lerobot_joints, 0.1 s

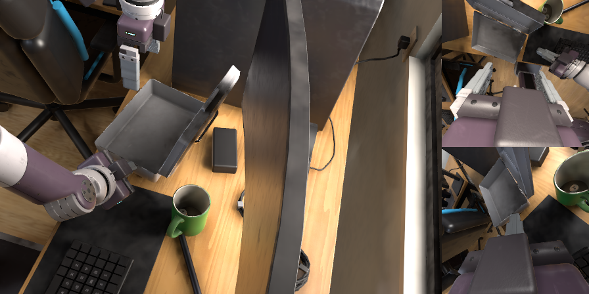R joints -30 27 82 41 97 37 -105, 412 166 886, 11 75 -65, 77 -48 -42, 0. L joints 13 12 15 108 0 45 -14, 405 272 1081, 0 0 -100, 0 -100 0, 94. Torso joints 771. Camera 634 -323 1695, -6 60 -80, 96 26 13
{"right_j1.pos": -29.8, "right_j2.pos": 27.3, "right_j3.pos": 82.0, "right_j4.pos": 40.5, "right_j5.pos": 97.1, "right_j6.pos": 37.0, "right_j7.pos": -105.1, "right_grip.pos": 0, "left_j1.pos": 13.5, "left_j2.pos": 12.4, "left_j3.pos": 15.3, "left_j4.pos": 107.7, "left_j5.pos": 0.0, "left_j6.pos": 44.6, "left_j7.pos": -13.5, "left_grip.pos": 100, "t1.pos": 771.4}

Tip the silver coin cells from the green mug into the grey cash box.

{"right_j1.pos": -27.4, "right_j2.pos": 28.8, "right_j3.pos": 80.7, "right_j4.pos": 39.9, "right_j5.pos": 93.9, "right_j6.pos": 37.9, "right_j7.pos": -106.0, "right_grip.pos": 1, "left_j1.pos": 13.4, "left_j2.pos": 12.5, "left_j3.pos": 15.3, "left_j4.pos": 107.7, "left_j5.pos": 0.0, "left_j6.pos": 44.6, "left_j7.pos": -13.5, "left_grip.pos": 100, "t1.pos": 771.4}
